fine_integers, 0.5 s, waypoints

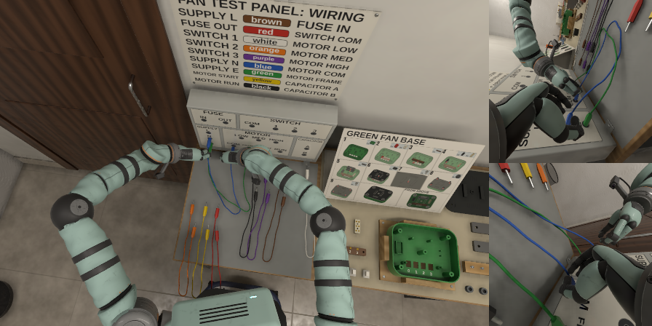R 649 99 55, 43 2 -90, -5 100 0, 1, tips 15 29 91, 15 49 92, 6 37 62. L 634 205 104, 54 -14 -83, 0 99 -17, 10, tips 14 -23 91, 14 -56 92, 5 -36 62. Base. Camera 223 -11 1146, 35 5 -93, 14 -99 0
64874,9882,5545,-621,26968,105,61,1466,2947,9084,1517,4865,9214,568,3672,6174,63378,20458,10418,-668,25628,-2179,1026,1421,-2316,9057,1440,-5556,9153,506,-3649,6230,0,0,0

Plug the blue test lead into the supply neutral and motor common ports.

65161,9953,5544,-626,26972,104,25,1479,3584,9084,1702,3943,9117,565,3681,6195,63378,20460,10414,-670,25637,-2178,1056,1441,-2263,9045,1420,-5521,9147,551,-3652,6279,19,1,-1
